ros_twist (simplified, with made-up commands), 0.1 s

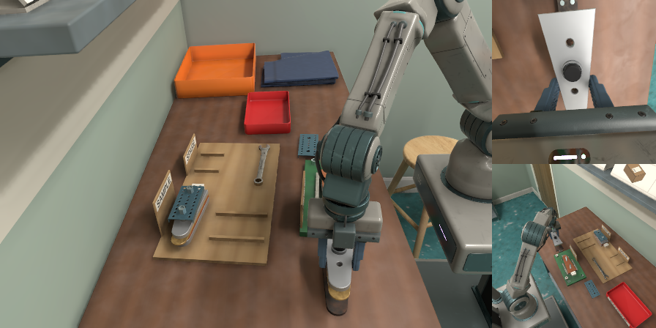R 439 348 74, 0 0 -100, -100 9 0, 45. Base. Camera 525 822 617, 11 -81 -58, -99 -8 -7

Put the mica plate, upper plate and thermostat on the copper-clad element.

twist: {linear: {x: -0.004, y: -0.143, z: 0.113}, angular: {x: 0.00, y: 0.00, z: 0.00}}
gripper: {position: 0.039}
cmd_vel: {linear: {x: 0.000, y: 0.000}, angular: {z: 0.00}}
